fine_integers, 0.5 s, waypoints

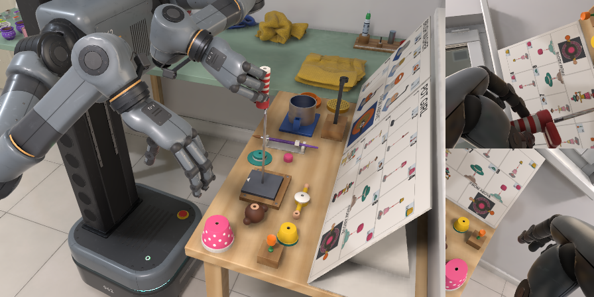R 508 -351 238, 0 0 -100, 100 0 0, 96, tips 17 -13 122, 29 106 123, 6 107 125, -18 107 121. L 557 -104 282, 56 62 -55, -75 66 -2, 7, tips 17 -30 123, 25 -63 125, 6 -44 66, -13 -42 58. Base. Camera 836 -779 680, -39 70 -60, 88 47 -3
50754,-35122,23785,-22211,-22213,2,9600,1682,-1271,12193,2906,10597,12349,560,10700,12461,-1797,10679,12108,55729,-10357,28170,-9071,19948,4643,717,1719,-2984,12346,2493,-6267,12455,560,-4436,6591,-1343,-4193,5846,0,0,0

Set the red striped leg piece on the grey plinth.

50749,-35093,23796,-22214,-22216,4,9600,1682,-1267,12195,2905,10593,12350,560,10697,12462,-1797,10676,12109,56085,-9838,27540,-9444,19635,4202,0,1824,-3511,12240,2489,-5785,12316,560,-4432,6600,-1352,-4153,5896,17,0,0
